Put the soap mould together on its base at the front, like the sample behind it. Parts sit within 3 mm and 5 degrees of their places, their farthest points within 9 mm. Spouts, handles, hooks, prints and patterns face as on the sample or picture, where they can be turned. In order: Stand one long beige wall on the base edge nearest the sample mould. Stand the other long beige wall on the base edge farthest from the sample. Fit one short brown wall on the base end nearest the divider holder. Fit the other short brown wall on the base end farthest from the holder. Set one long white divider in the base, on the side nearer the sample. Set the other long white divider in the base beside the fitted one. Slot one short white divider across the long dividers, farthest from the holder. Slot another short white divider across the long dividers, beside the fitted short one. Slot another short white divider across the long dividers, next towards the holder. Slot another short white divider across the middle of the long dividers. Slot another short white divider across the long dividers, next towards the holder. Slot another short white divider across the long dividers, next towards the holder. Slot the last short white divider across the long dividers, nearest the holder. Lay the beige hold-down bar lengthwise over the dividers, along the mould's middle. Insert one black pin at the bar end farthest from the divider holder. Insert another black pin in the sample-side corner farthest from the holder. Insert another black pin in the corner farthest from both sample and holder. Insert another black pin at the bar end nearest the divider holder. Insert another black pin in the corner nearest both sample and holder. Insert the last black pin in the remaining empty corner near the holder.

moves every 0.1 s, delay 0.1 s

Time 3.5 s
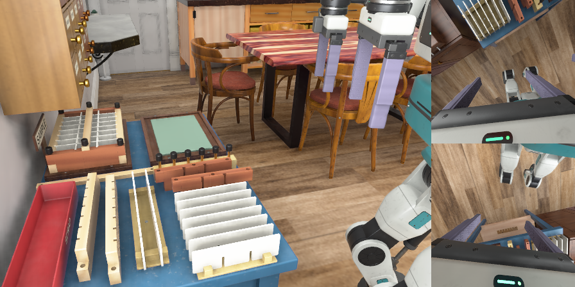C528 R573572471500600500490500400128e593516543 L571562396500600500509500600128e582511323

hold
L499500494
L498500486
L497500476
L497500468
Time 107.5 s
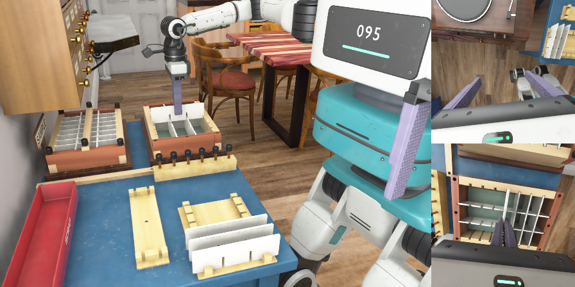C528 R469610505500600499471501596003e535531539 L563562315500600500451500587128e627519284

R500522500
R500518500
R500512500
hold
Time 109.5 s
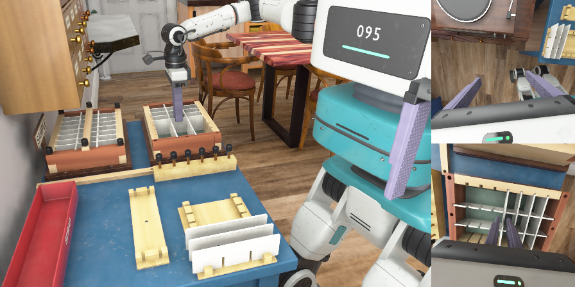C528 R469612505500600500471500596018e535531539 L563562315500600500451500587128e627519284

R511477462
R513489452
R514497449
R514500449
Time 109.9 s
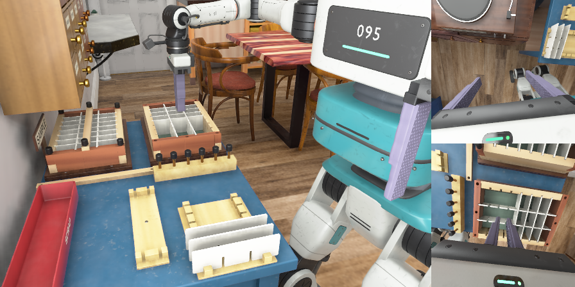C528 R474600491499600500472500596018e532531538 L563562315500600500451500587128e627519284

R514500449
R514500449
R515500449
R515500449
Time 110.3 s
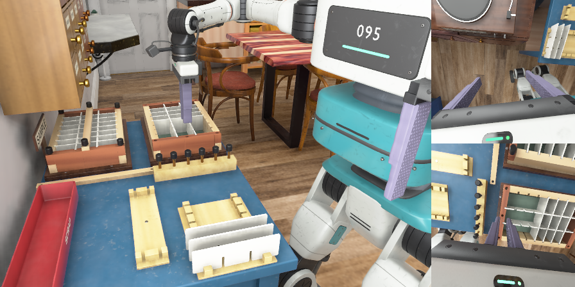C528 R480600469500600500471499596018e520531532 L563562315500600500451500587128e627519284

R514500449e461499473
R514500448e461497468 Le501499500
R514500448e462498463
R514500449e464499459
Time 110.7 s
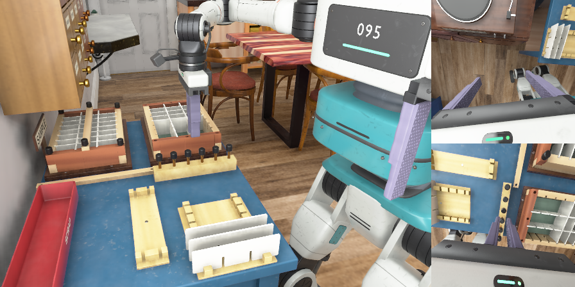C528 R487600446500600500471500596018e503530520 L563562315500600500451500587128e627518284

R514500449e466499455
R514500449e470499451
R514500449e474499448
R515499449e478500448
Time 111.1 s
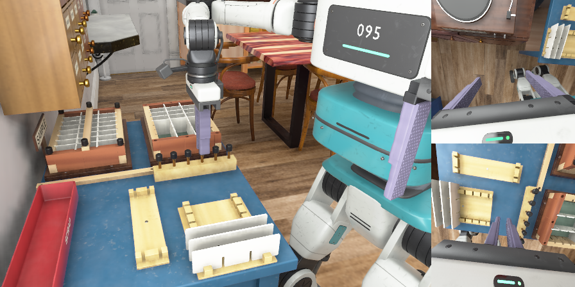C528 R494600424500600500472499596018e489530499 L563562315500600500451500587128e627518284

R515499449e483500448
R514500449e488499446
R514502450e492501447
R513506451e497503448
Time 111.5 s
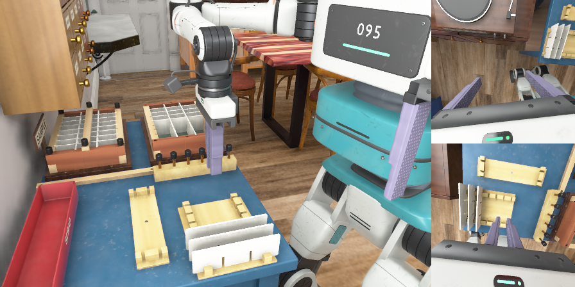C528 R501600402500600501472499596018e481529474 L563562315500600500451500587128e627518284

R513512455
R509520467
R505525481
R502521492
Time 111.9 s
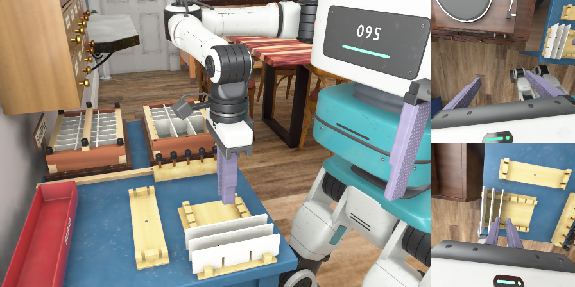C528 R507605384500600501471499596018e482532454 L563562315500600500451500587128e627519284

R501514498
R500507500
hold
hold
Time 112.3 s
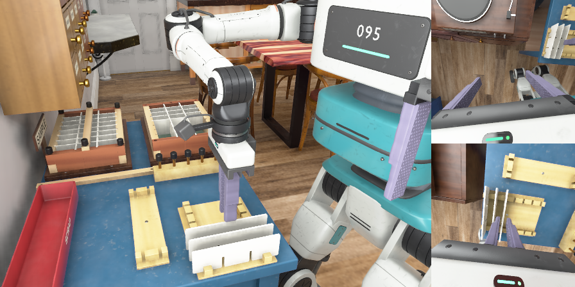C528 R507612382500600500472500596018e482536452 L563562315500600500451500587128e627519284

R500508500
R499516500
R499522500
R500523500
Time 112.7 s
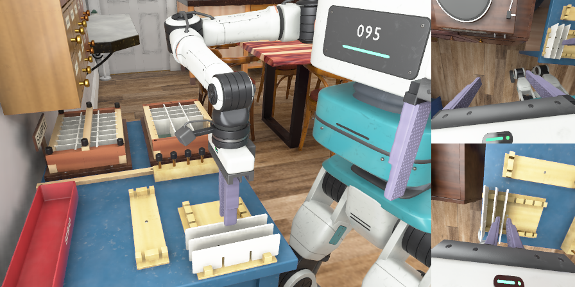C528 R507616382500600500472500596018e482538452 L563562315500600500451500587128e627519284

R500518500
R500511500
R500505500
hold
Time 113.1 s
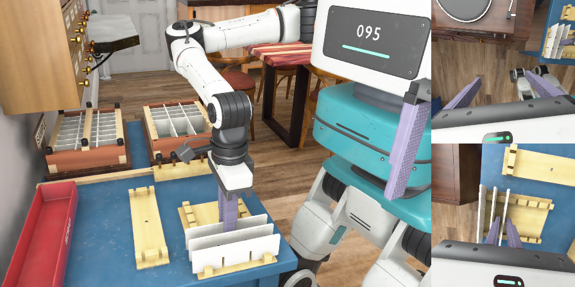C528 R507623382500600500471500596018e483542451 L563562315500600500451500587128e627519284

hold
R500500500500500500482
hold
hold
hold
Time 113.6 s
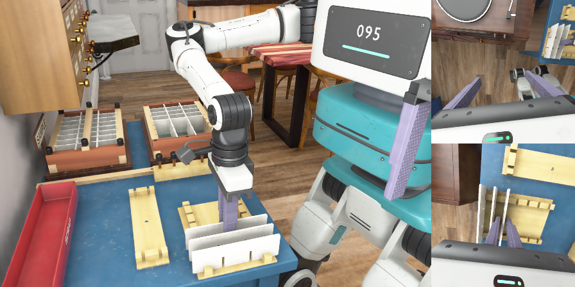C528 R507624382500600500471500596016e483542451 L563562315500600500451500587128e627519284

hold
hold
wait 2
R500492500
R500483500
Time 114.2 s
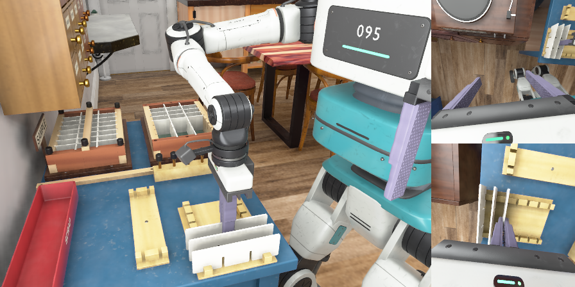C528 R507624382500600500471500596003e483542451 L563562315500600500451500587128e627519284

R500469500
R499458502
R497456512
R493463525
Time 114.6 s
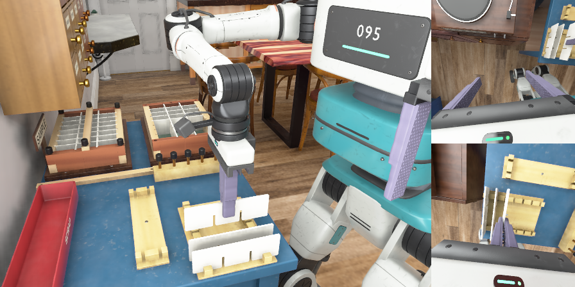C528 R507609382500600499471500596003e482536453 L563562315500600500451500587128e627519284

R489477538e497486541
R487490548e501492552
R486498552e505497557
R485501552e510500557
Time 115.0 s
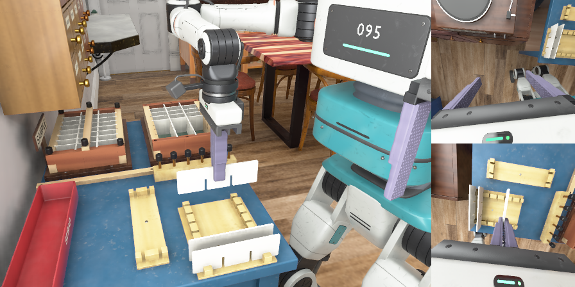C528 R502600400500600499471501596003e481530470 L563562315500600500451500587128e627518284

R485501552e515499556
R486500552
R486499552
R485500553
